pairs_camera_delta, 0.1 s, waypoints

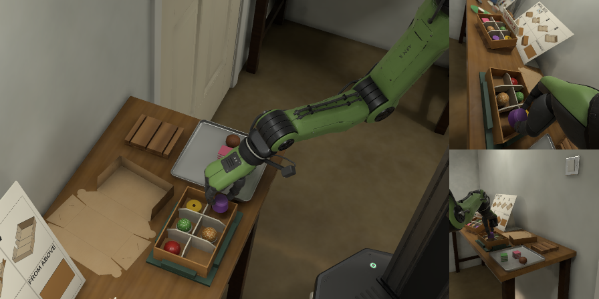R -9 109 1484, -13 57 81, -91 24 -32, 15, tips 15 24 124, 15 65 125, 7 44 68, -10 41 60. Base. Camera 2074, 8 -66 -75

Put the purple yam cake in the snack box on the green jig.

position x=-1 y=+4 z=+5 rotation rx=-0.2 ry=+0.3 rz=+0.7 grip=-14 thumb thumb_x=+1 thumb_y=+6 thumb_z=-1 index index_x=+0 index_y=-5 index_z=-1 middle middle_x=+0 middle_y=+0 middle_z=+0 ring ring_x=+0 ring_y=-1 ring_z=+1 | base forward=+0 left=+0 turn_left=+0.0
